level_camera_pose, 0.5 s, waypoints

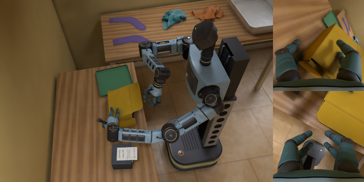R 16 1194 854, -34 91 -24, -60 -1 80, 30, tips 19 -23 131, 19 23 131, -19 23 131, -19 -23 131. L -232 1270 808, -20 52 83, 51 -67 55, 91, tips 18 54 131, 19 -54 131, -19 -54 131, -19 62 129. Base. Camera 1346, -4 78 62, 100 5 0
R504798463466591476440499580030t500500500i500500500m500500500r500500500 L442817452480552583551433555091t500500500i500500500m500500500r500500500 B500500500

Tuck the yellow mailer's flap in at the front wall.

R499818460461591483460500591030t500499500i500501500m500501500r500499500 L442816452479553582551434555091m500501501r500478504
